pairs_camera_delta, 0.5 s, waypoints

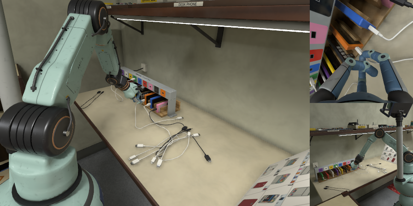R -86 -18 1068, 49 49 73, -60 79 -13, 16, tips 0 29 103, 6 8 144, -6 7 144. Base. Camera 536, 1 -89 -46

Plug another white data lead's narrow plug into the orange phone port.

position x=-2 y=+4 z=+0 rotation rx=+0.4 ry=+0.4 rz=-0.3 grip=-3 thumb thumb_x=+0 thumb_y=+1 thumb_z=+0 index index_x=-13 index_y=-11 index_z=-9 middle middle_x=+13 middle_y=-10 middle_z=-9 | base forward=+0 left=+0 turn_left=+0.0
